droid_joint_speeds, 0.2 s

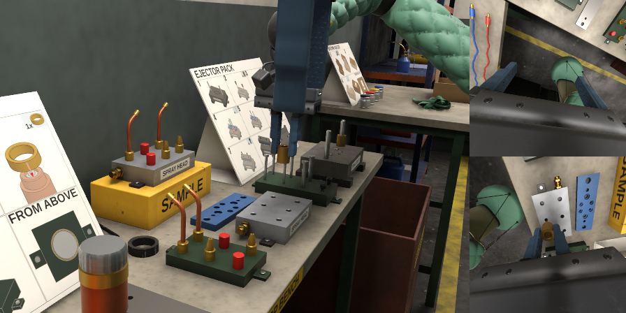R joints 129 33 -111 118 -60 77 -3, 601 -30 164, 0 0 -100, 98 -18 0, 22. L joints 148 73 -109 115 -58 116 -133, 515 453 351, 0 0 -100, 0 -100 0, 110. Torso joints 505. Camera 465 835 403, 25 -93 -28, -96 -27 4

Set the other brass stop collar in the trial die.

[0.10, 0.47, -0.09, 0.24, -0.06, 0.13, -0.19, 1.00, 0.00, 0.00, 0.00, -0.01, 0.00, 0.00, -0.01, 0.00, -0.003]
